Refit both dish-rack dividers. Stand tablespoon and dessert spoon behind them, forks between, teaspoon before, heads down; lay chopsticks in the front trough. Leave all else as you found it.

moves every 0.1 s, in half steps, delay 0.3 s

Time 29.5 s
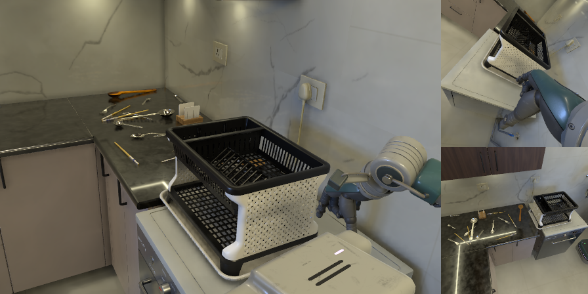C524 R567620428500600500466500594072t515488623i516605624m506544574r490540566l479539560e639593355

R499460496e504466501
R499458496e504464501
R499456498e502462500
R499456498e502462500
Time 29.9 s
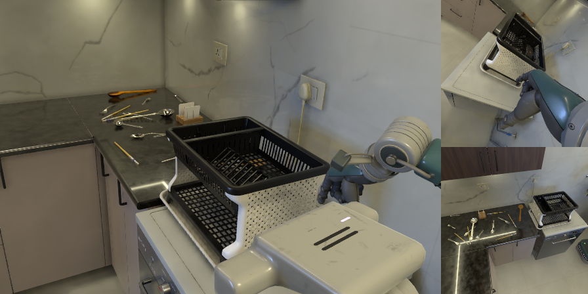C524 R567612428500600500466500594072t515488623i516605624m506544574r490540566l479539560e638585355

R499458498e502462500
R499458498e504464501
R499458496e504464501
R497456495e502462500
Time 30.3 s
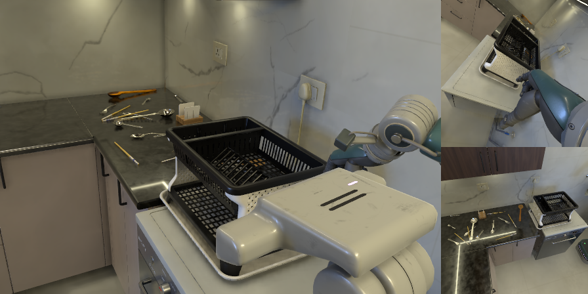C524 R567603428500600500466500594072t515488623i516605624m506544574r490540566l479539560e638576355

R497458497e502462500
R499458498e502464500
R499460498e504466501
R499464496e506468501
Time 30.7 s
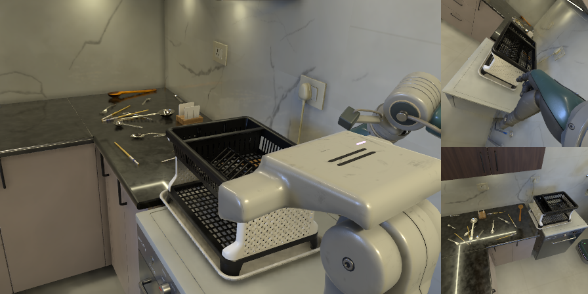C524 R567594428500600500466500594072t515488623i516605624m506544574r490540566l479539560e639567355

R499472496e508472502
R499482498e506482501
hold
hold
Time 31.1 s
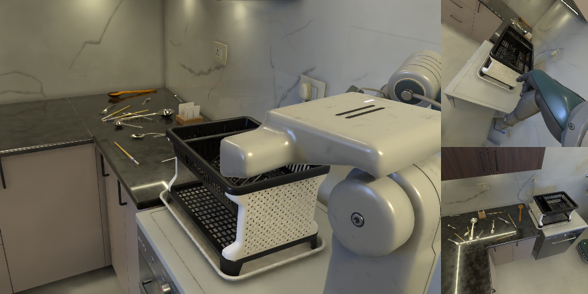C524 R567586428500600500466500594072t515488623i516605624m506544574r490540566l479539560e639558355

hold
hold
hold
B502502501
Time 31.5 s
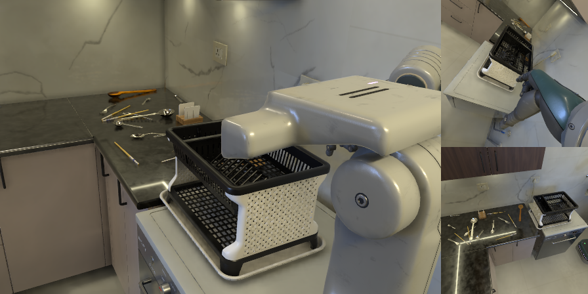C524 R567585428500600500466500594072t515488623i516605624m506544574r490540566l479539560e639555355

B507505502
B514509504
B520513507
R493500502 B525517509
B530520510
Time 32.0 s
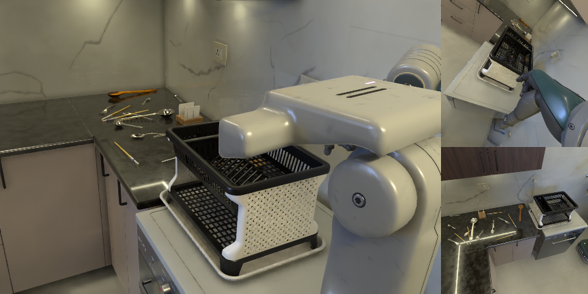C524 R565584429499600500465500594072t515488623i516605624m506544574r490540566l479539560e638555356

B535523512
B539526513
B543530515
B546532516
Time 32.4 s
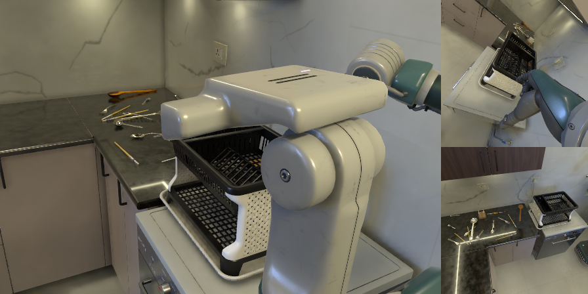C524 R550584438500600500463500593072t515488623i516605624m506544574r490540566l479539560e626555365

B550534517
B553536518
B555538519
B556539519
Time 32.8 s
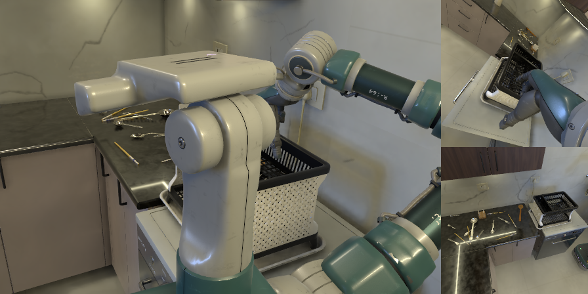C524 R525584451500600500459500591072t515488623i516605624m506544574r490540566l479539560e605555382

B558540519
B559540520
B558540520
B557539520
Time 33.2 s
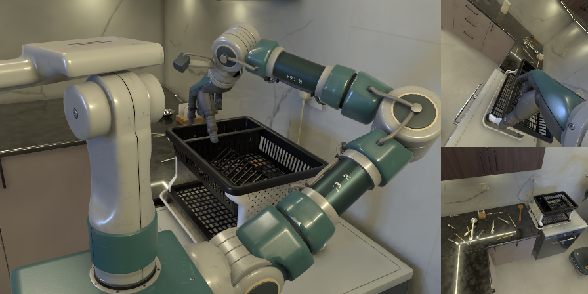C524 R493584467500600500454500589072t515488623i516605624m506544574r490540566l479539560e577555402

B557539519
B555538519
B553536518
B550534517
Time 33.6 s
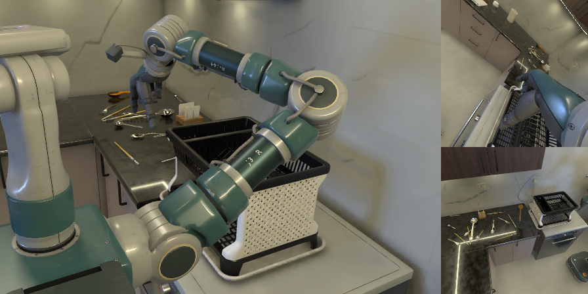C524 R458584482500600500448500586072t515488623i516605624m506544574r490540566l479539560e546555421

B547532516
B543530515
B539527514
B535524512
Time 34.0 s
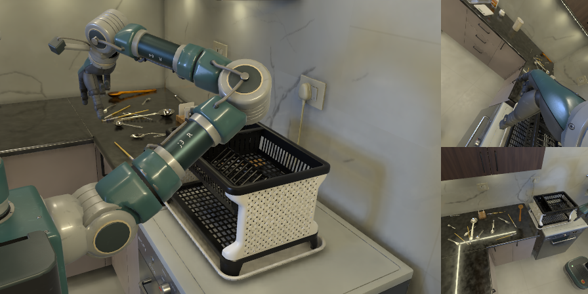C524 R426584493500600500444500583072t515488623i516605624m506544574r490540566l479539560e517555438

B530520510
B525516508
B519513506
B514509505
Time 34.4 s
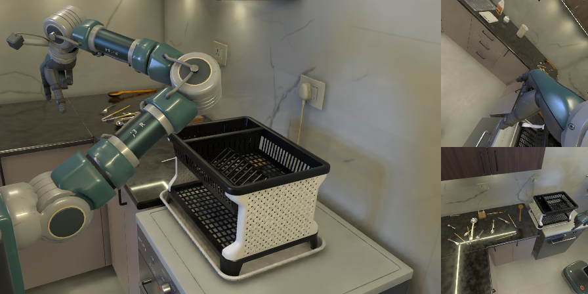C524 R402584500500600500441500580072t515488623i516605624m506544574r490540566l479539560e494555449

B508505503
hold
B502499500
B505498500
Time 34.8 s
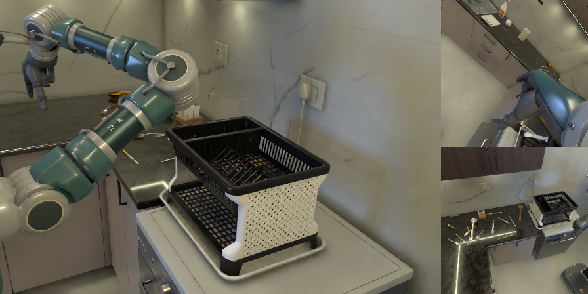C524 R391584503500600500439500579072t515488623i516605624m506544574r490540566l479539560e482556454

B510496500
B514495500
B518494500
B522492500
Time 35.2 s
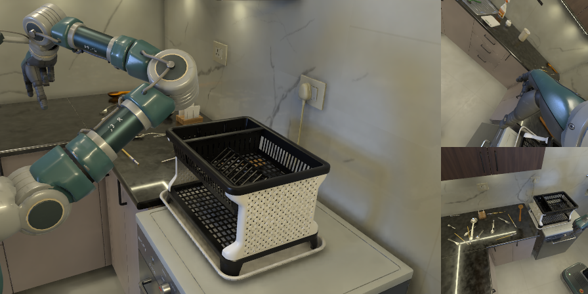C524 R391584504500600500439500579072t515488623i516605624m506544574r490540566l479539560e481555455

B525490500
B527489500
B530488500
B534487500
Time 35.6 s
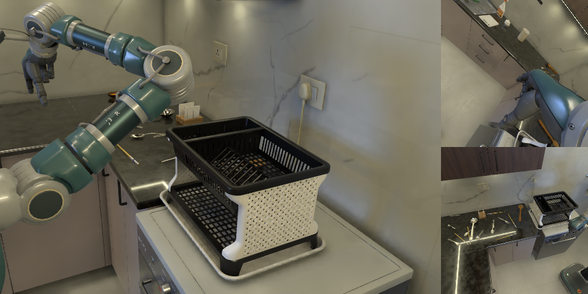C524 R388584512500600500439500579072t515488623i516605624m506544574r490540566l479539560e479555463

B537486500
B540485500
B542483500
B545482500
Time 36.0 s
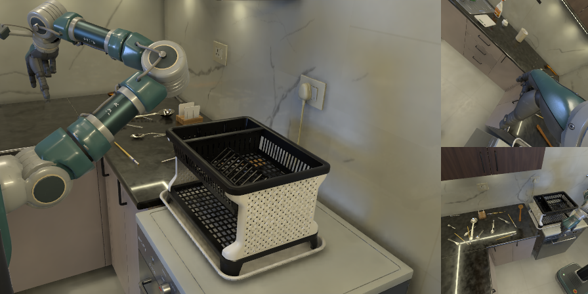C524 R384584526500600500439500579072t515488623i516605624m506544574r490540566l479539560e475555476

B547481500
B550480499
B552480500
B554479500
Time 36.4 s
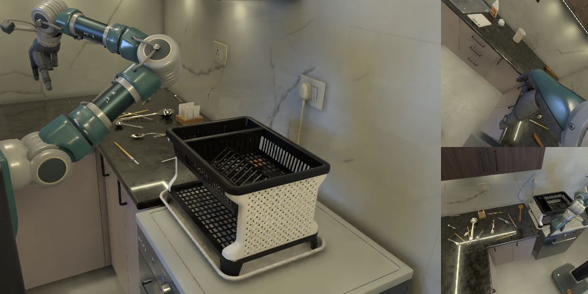C524 R378584546500600500439500579072t515488623i516605624m506544574r490540566l479539560e470555495

B555478500
B557477500
B558477500
B559477500
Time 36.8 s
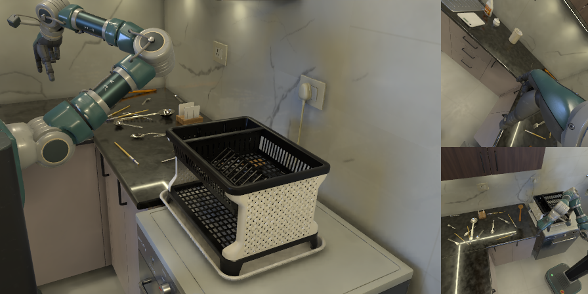C524 R372584569500600500439500579072t515488623i516605624m506544574r490540566l479539560e463555518

B560477500
B561477500
B561476500
B561476500
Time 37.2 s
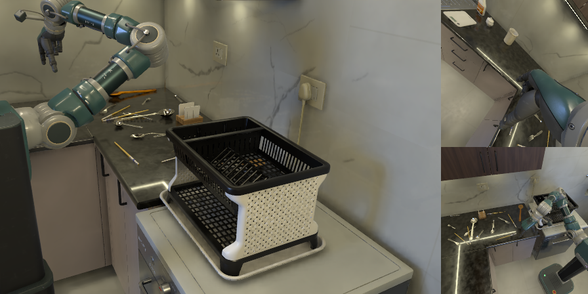C524 R364584595500600500439500579072t515488623i516605624m506544574r490540566l479539560e456555544

B561476500
B561476499
B561476500
B560476500
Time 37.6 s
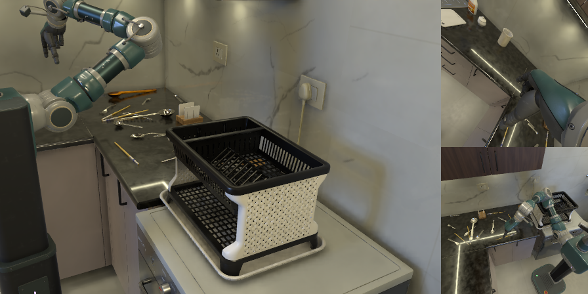C524 R356584622500600500439500579072t515488623i516605624m506544574r490540566l479539560e448555571

B559477500
B557477500
B556478500
B555479500
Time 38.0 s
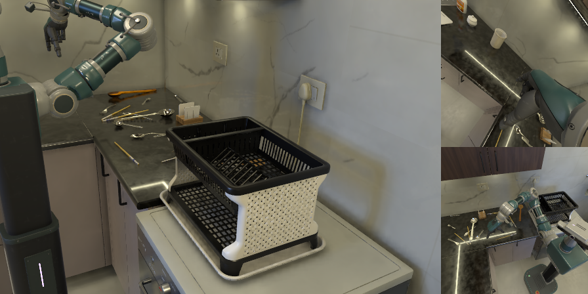C524 R349584650500600500439500579072t515488623i516605624m506544574r490540566l479539560e440555598

B553480500
B551480500
B548480500
B546481499
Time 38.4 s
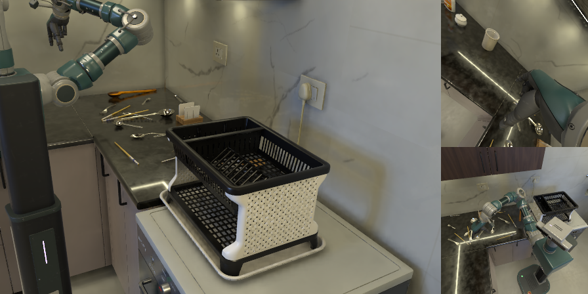C524 R342584674500600500439500579072t515488623i516605624m506544574r490540566l479539560e433555623

B544483500
B541484500
B538485500
B535486500
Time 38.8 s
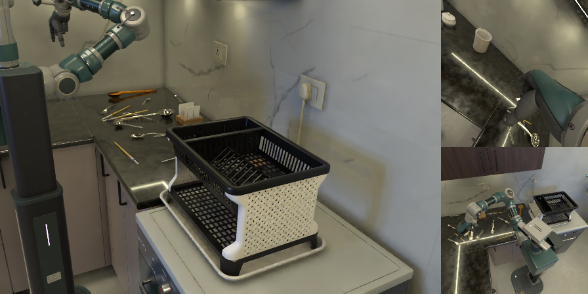C524 R336584696500600500439500579072t515488623i516605624m506544574r490540566l479539560e427555645

B533488500
B529489500
B526490500
B522491500
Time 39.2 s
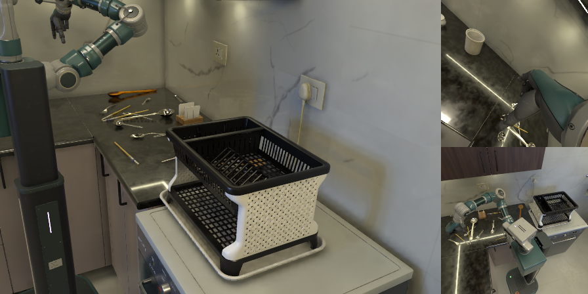C524 R331584712500600500439500579072t515488623i516605624m506544574r490540566l479539560e422555662

B519493500
B515494500
B511495500
B507497500
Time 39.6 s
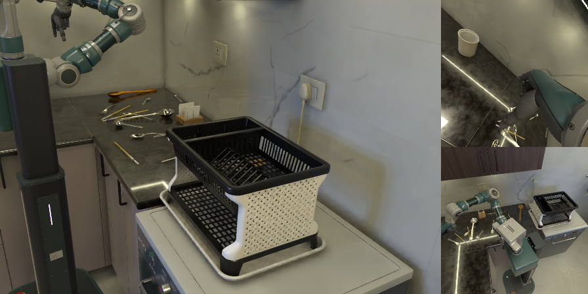C524 R328584724500600500439500579072t515488623i516605624m506544574r490540566l479539560e418555674

B504499500
hold
hold
hold
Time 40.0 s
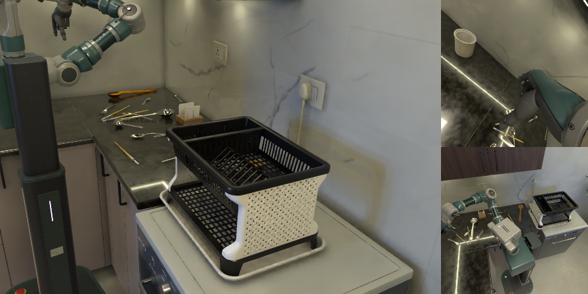C524 R326584728500600500439500579072t515488623i516605624m506544574r490540566l479539560e417555679

hold
hold
R497500495500500502500
R494500492497502505500
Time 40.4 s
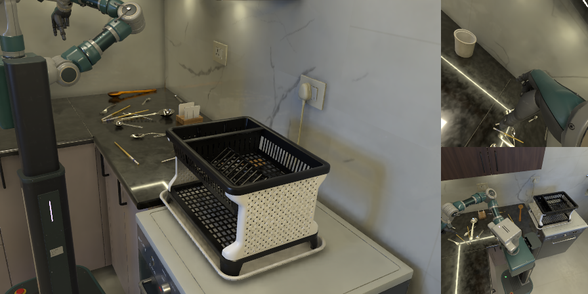C524 R326584728500600500439500579072t515488623i516605624m506544574r490540566l479539560e417555680

R490500489491506510500e505502497
R485500486488510516500e505502495
R480500483484514521500e508504494
R474502479477518525500e508504494
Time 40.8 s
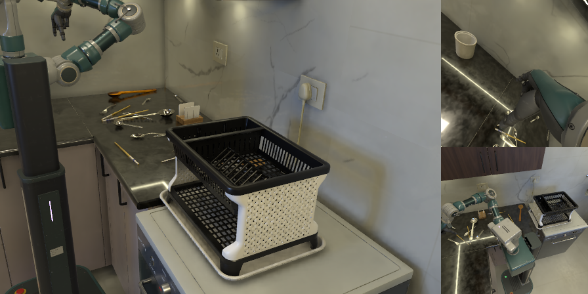C524 R325585727497600498440500580072t515488623i516605624m506544574r490540566l479539560e417556680

R473500477471520532500e510506492
R469496476466524537500e513506491
R467490475461530540500e513506489
R467484477456534545500e512504486
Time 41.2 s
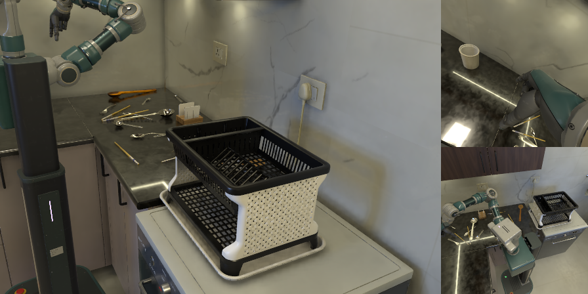C524 R320585724480597485450503586072t515488623i516605624m506544574r490540566l479539560e417555678

R466478481449538549500e514506485
R468472486442542551500e516508485
R473468493435546554500e516508485
R478462505430550557500e516508483
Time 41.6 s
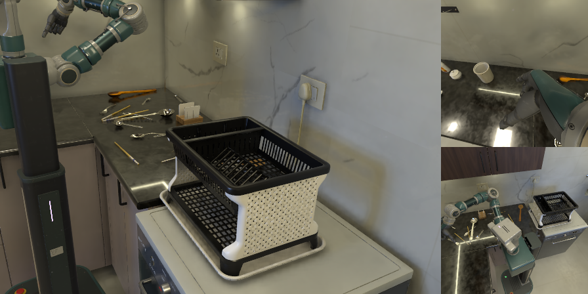C524 R312582719446577466467518593072t515488623i516605624m506544574r490540566l479539560e419555676

R488456516423552559500e517510482
R499456529417554562500e517512480
R512458542412556563500e517512480
R526462554407556566500e519512480
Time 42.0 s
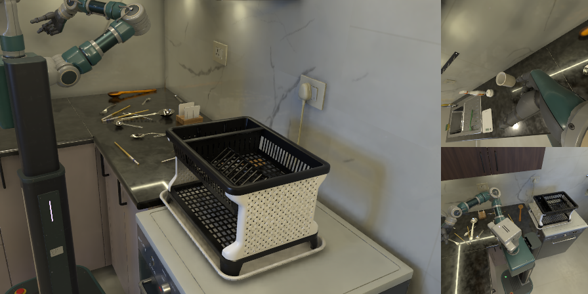C524 R305573719411528464484554583072t515488623i516605624m506544574r490540566l479539560e422555672

R540470562405558569500e520514478
R557484570402558572500e520514478
R570500573401558576500e520516478
R583516574402558579500
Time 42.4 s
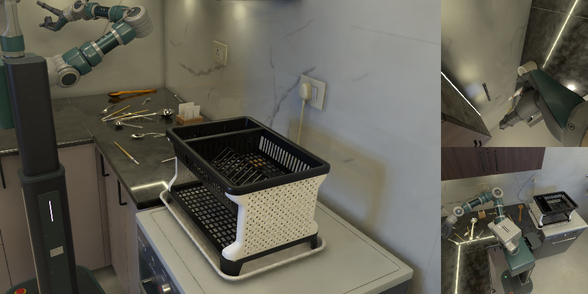C524 R309562731405470506475588539072t515488623i516605624m506544574r490540566l479539560e425557668

R592534568404558581500
R600550560405558584500
R603566550407558584500e516516477
R602578536413560585500e514514477
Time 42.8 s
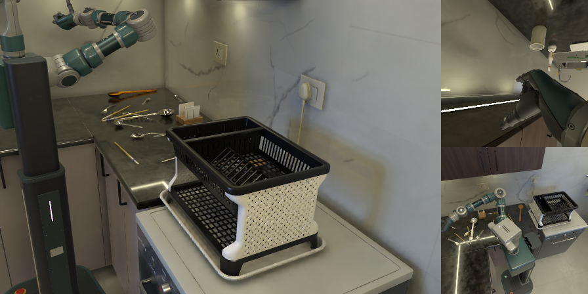C524 R327563750446456571433574495072t515488623i516605624m506544574r490540566l479539560e429559663

R598588520420562583500
R593594507424562582500
R586600495429562579500e513516481
R582600483434564576500e511512480
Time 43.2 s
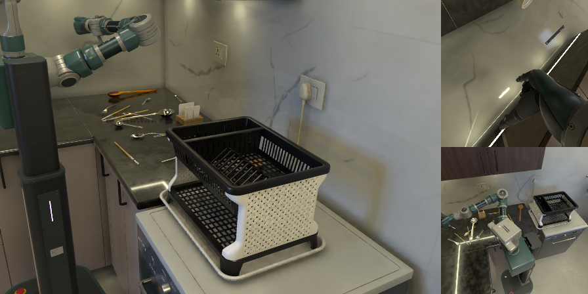C524 R351580762501501600401515501072t515488623i515605624m506544574r490540566l479539560e433563658

R589596475439570571500
R588592468444572567500
R580588460450570562500e512518478
R567582455455568555500e510522484
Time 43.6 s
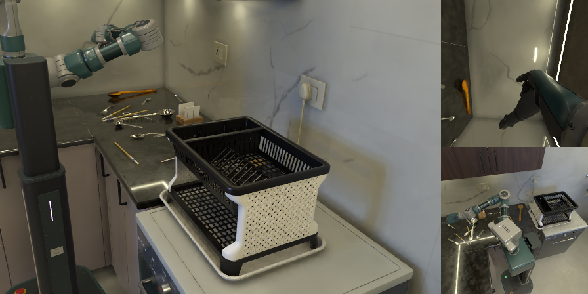C524 R372604760526559576418473550072t515488623i515605624m506544574r490540566l479539560e436567654

R551576451460562546500e510518486
R539566450464556538500e507514487
R531554452469550534500e504514491
R523546458473542526500e506512491
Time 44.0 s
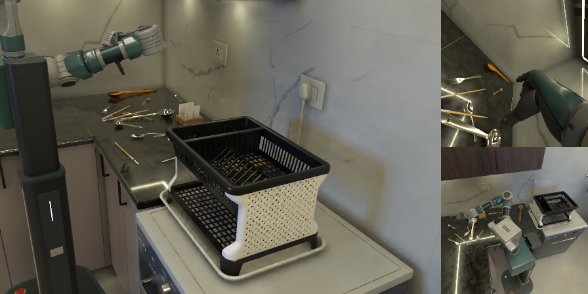C524 R388624750521592534469473591072t515488623i515606624m506544574r490540566l479539560e439571649

R517536465479534519500e503510497
R511526472484526515500e503508495
R507516479489518510500e503508495
R503508488493508504500e500502500
